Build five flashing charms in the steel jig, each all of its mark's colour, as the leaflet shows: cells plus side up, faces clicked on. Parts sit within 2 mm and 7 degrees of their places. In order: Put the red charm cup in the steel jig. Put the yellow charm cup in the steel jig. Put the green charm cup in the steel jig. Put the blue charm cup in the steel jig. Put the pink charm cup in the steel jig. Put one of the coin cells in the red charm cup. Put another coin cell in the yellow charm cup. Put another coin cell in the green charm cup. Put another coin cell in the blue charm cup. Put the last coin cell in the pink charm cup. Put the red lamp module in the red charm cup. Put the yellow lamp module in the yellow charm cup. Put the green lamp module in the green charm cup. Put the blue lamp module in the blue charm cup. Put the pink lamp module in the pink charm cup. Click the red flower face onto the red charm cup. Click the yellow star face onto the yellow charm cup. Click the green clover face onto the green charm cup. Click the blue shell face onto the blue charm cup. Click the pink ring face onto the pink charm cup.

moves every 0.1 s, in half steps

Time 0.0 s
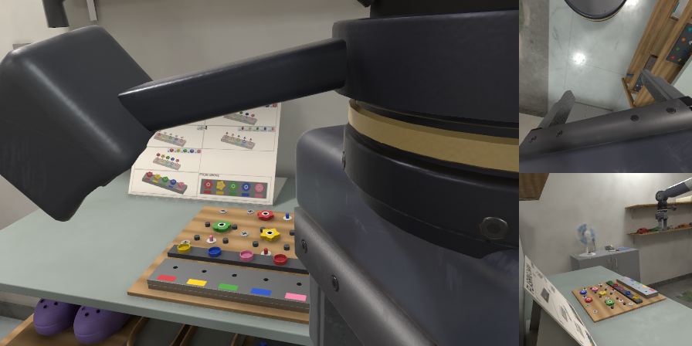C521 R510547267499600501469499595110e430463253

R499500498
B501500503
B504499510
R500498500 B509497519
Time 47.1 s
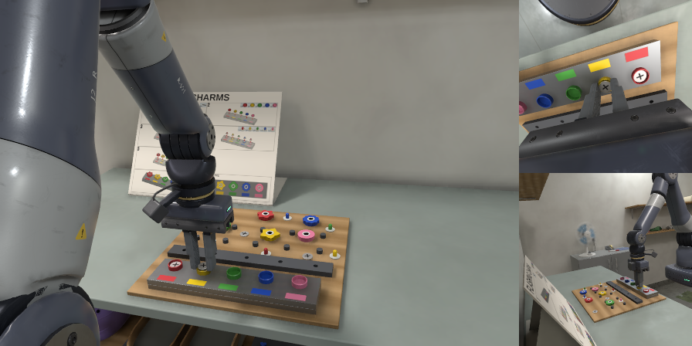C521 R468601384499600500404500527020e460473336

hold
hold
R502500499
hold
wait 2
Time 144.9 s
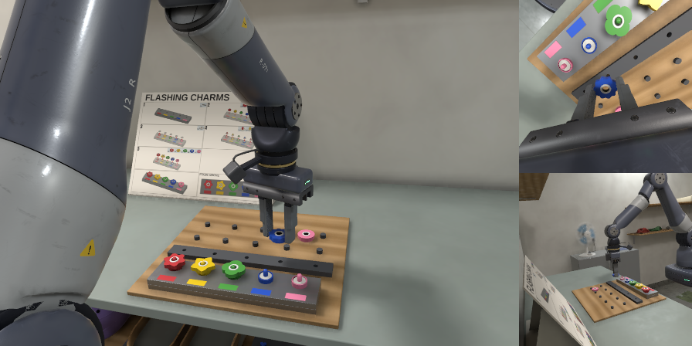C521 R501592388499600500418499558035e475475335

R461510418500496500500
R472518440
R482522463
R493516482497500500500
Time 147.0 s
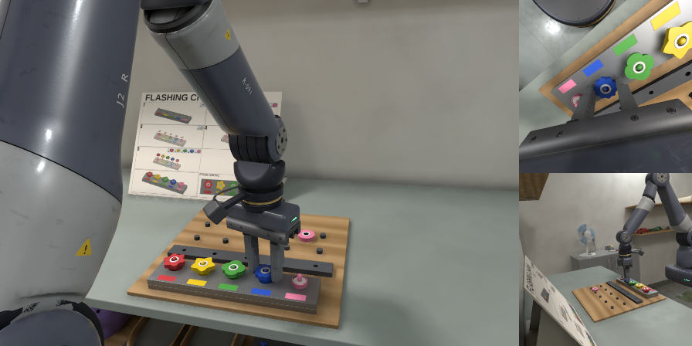C521 R495601377500600499417500556035e473474332

hold
R500508500
R500514500
R500520500
R500524500
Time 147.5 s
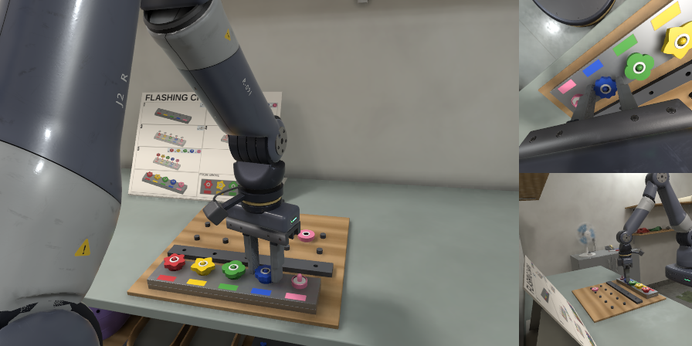C521 R495602377500600500417500556035e474474333

R500526500
R500524500
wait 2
R500512500
R500502500
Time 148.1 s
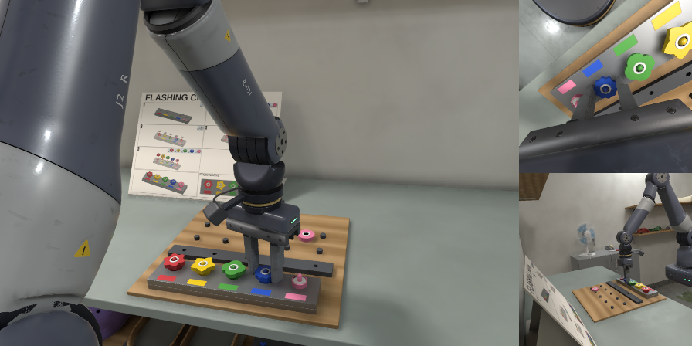C521 R495602377500600500417500556035e474474333

R500496500
R500490500
R500490500
hold
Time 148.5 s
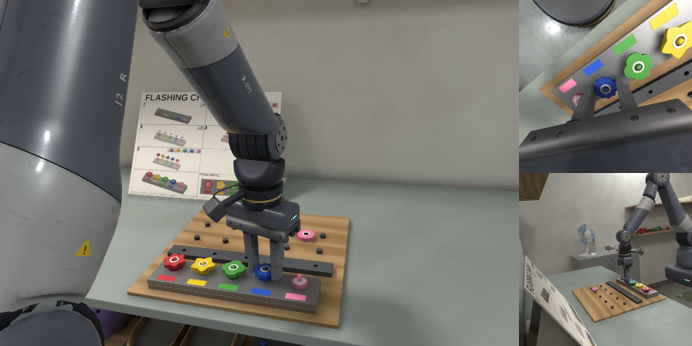C521 R495601377500600499417500556035e473473332

hold
R502504499
R502508499
R500506497
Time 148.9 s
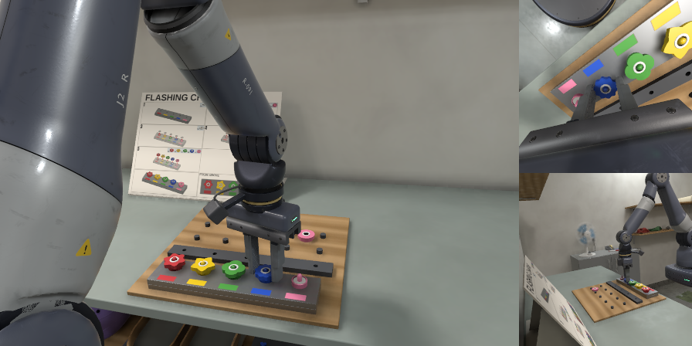C521 R495602377500600499417500556035e474474332

R500502497
hold
hold
R500500500500500500510
R500500500500500500508
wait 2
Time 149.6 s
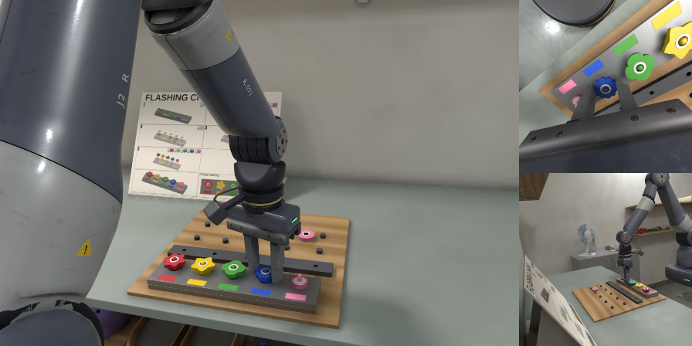C521 R495602377500600499417500556035e474474333

hold
hold
hold
hold
R500486497
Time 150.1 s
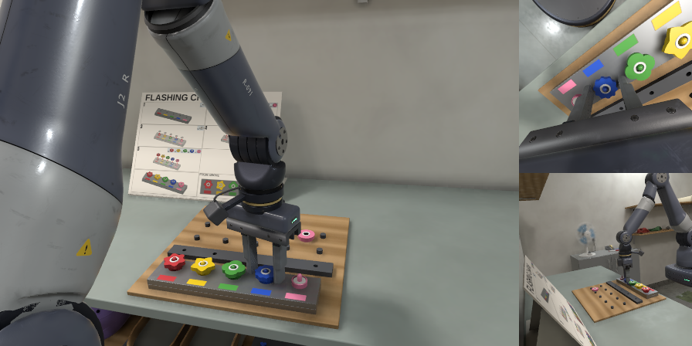C521 R495601377500600499417500556043e474474333

R503472500501502502500
R510466515501512502500
R518466534500524500500
R530476556500528500500
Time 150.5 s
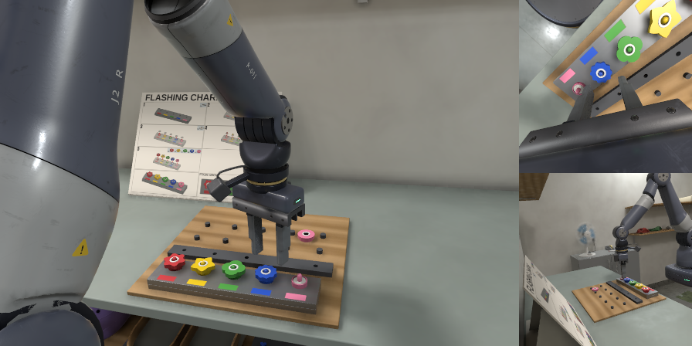C521 R498594382499600500425500566043e473472330

R540488571500530500500
R544496578500530500500
R546498581502530499500
R546500581502530499500
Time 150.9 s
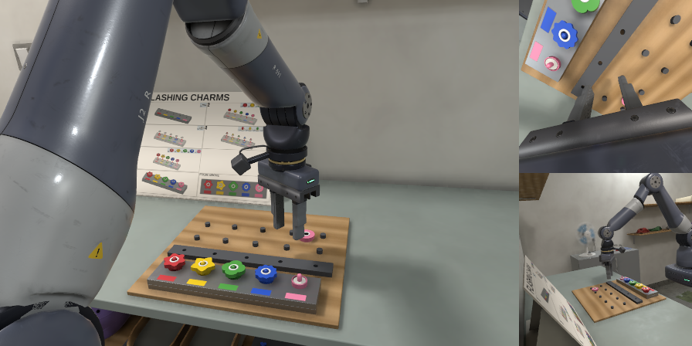C521 R507594397499600500439500579043e478479340

R546502581502530499500
R541510572503528500500
R534522560501528502500
R522530539500526500500
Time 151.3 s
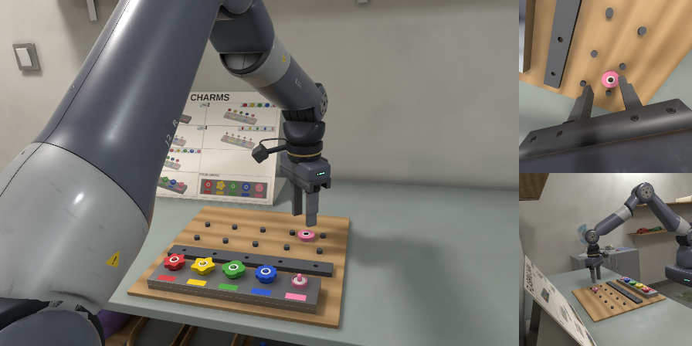C521 R516597415499600500460500592043e484490350

R511532520502520499500
R504518505502510499500
R502506499502504499500
hold
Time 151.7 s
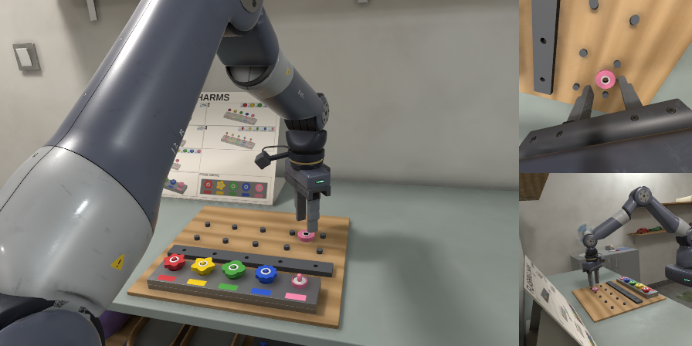C521 R517601416500600500467500595043e485494353

R499498498
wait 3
R497498497
hold
hold
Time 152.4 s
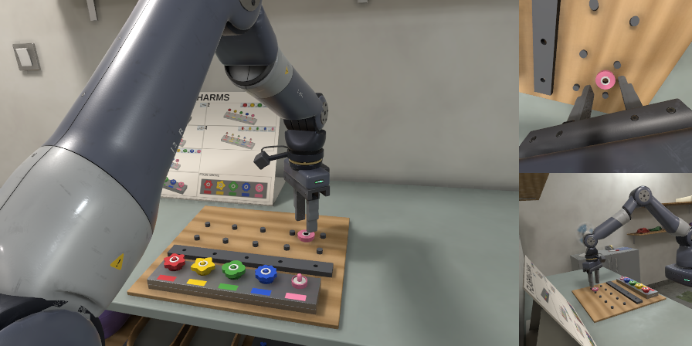C521 R517601416500600500467499594043e485494353

R500498497
hold
R500510497
R500530497
R502536499
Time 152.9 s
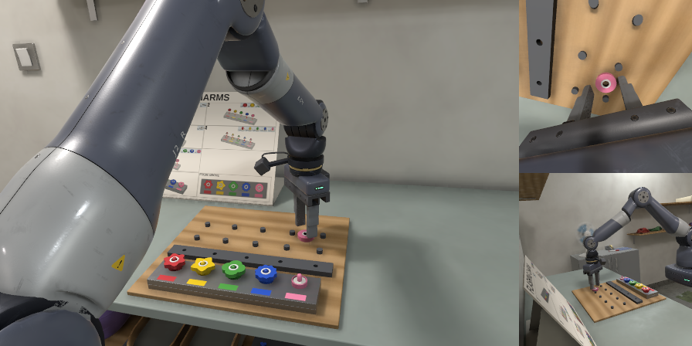C521 R517605416500600500467500594043e485495354

R500528500
R499514498
hold
hold
hold
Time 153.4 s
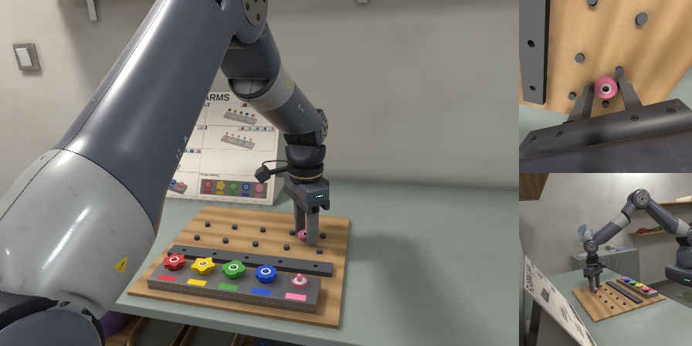C521 R517608416500600500467499594043e486497355

R502498499500500500460
R502498499500500500460
R500500497500500500460
hold
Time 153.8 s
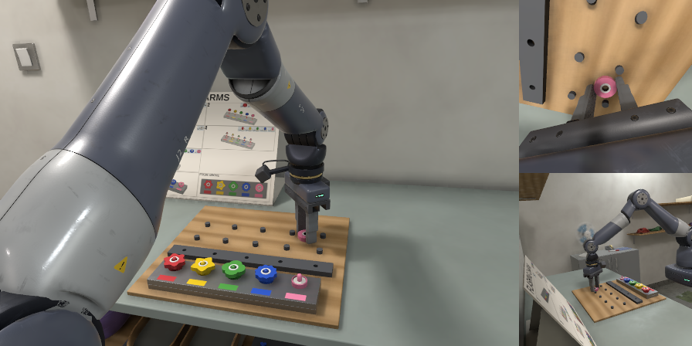C521 R517608416500600500467500594034e486497355

hold
R499500498
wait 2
R499486498
R499470496500498500500
R499452493500488500500
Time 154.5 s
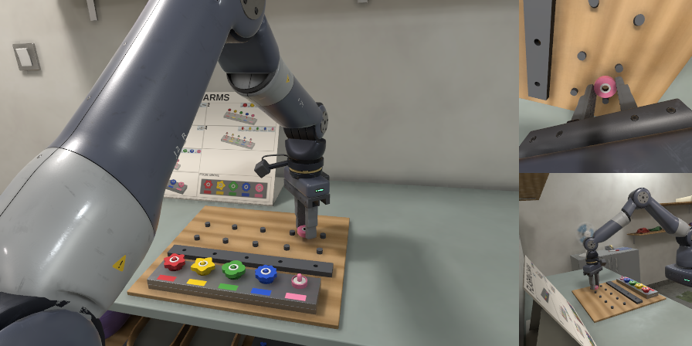C521 R517604416500600500465500594034e486496354

R498442481500478500500
R493442457500472500500
R488454432500472500500
R484474415498472501500
